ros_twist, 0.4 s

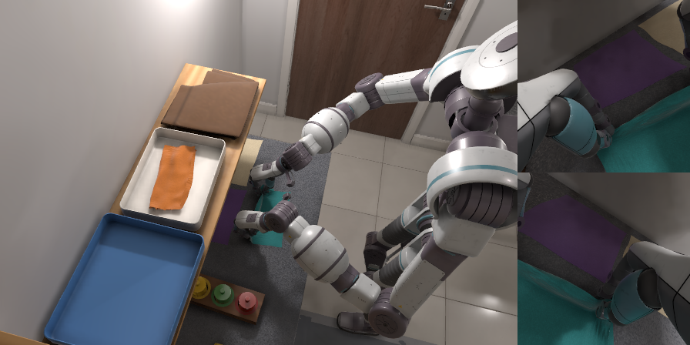R 576 -52 36, -2 6 -100, 100 -1 -2, 0, tips 19 49 154, 30 64 155, 5 64 155. L 579 133 37, -1 -6 -100, -100 0 1, 0, tips 20 -48 152, 30 -58 154, 6 -62 153. Base. Camera 420 898 1522, 10 -57 -82, -97 -23 4

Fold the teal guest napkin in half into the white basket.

right_twist: {linear: {x: 0.000, y: 0.000, z: 0.000}, angular: {x: 0.00, y: 0.00, z: 0.00}}
right_gripper: {position: 0.038}
right_thumb: {thumb_x: -0.005, thumb_y: -0.106, thumb_z: 0.020}
right_index: {index_x: 0.002, index_y: 0.094, index_z: 0.013}
right_middle: {middle_x: -0.002, middle_y: 0.069, middle_z: 0.008}
left_twist: {linear: {x: 0.000, y: 0.000, z: 0.000}, angular: {x: 0.00, y: 0.00, z: 0.00}}
left_gripper: {position: 0.036}
left_thumb: {thumb_x: -0.005, thumb_y: 0.093, thumb_z: 0.020}
left_index: {index_x: 0.001, index_y: -0.082, index_z: 0.010}
left_middle: {middle_x: -0.002, middle_y: -0.062, middle_z: 0.010}
cmd_vel: {linear: {x: 0.000, y: 0.000}, angular: {z: 0.000}}
